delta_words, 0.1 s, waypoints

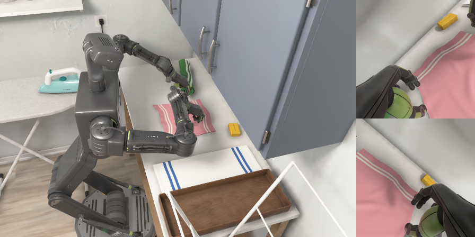R 119 1140 1205, 0 100 0, 95 0 32, 40, tips 15 19 125, 24 74 125, 6 75 126, -10 40 66, -21 39 60. L 58 1142 1424, -1 100 -1, -99 -1 -13, 40, tips 15 -19 125, 23 -74 126, 6 -74 125, -10 -40 66, -21 -39 60. Base. Camera 1228, 2 68 73, 100 -4 0

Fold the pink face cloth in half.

R left 12 down 64 near 12 tipaway 0 open 1t500500499i501500500m500500500l500500500 L left 12 down 63 near 2 tipaway 0 open 1t500500500i500500500m500500500r500500500l500500500 B500500500
